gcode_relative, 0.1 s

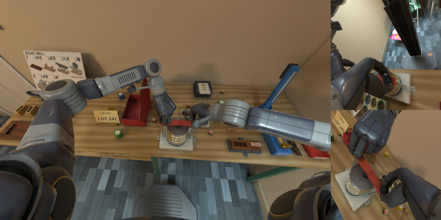R 429 -112 210, 0 1 -100, 90 44 0, 19, tips 14 29 124, 23 64 125, 6 63 125, -10 42 56, -22 42 51. L 428 43 210, 0 1 -100, 81 59 0, 19, tips 17 -28 124, 24 -63 125, 6 -61 124, -10 -43 56, -22 -42 51. Base. Camera 108 5 712, 60 5 -80, 8 -100 0

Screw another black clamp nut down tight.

T1 G91 G1 X0.0 Y0.0 Z0.0 A0.2 B-0.2 C-2.4 S4.5
T2 G91 G1 X0.0 Y0.0 Z0.0 A-0.4 B0.1 C-2.2 S4.6
